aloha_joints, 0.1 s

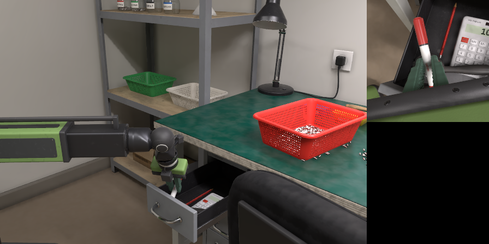R joints 87 142 26 -83 -75, 192 -689 86, 43 -11 -89, -25 -97 0, 16. Torso joints 311. Camera -849 -755 730, 93 3 -36, 3 -100 -1
[1.524, 0.142, 0.446, -1.441, -1.304, 0.14, 0.311]

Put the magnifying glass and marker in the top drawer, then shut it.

[1.530, 0.141, 0.464, -1.439, -1.312, 0.00, 0.287]
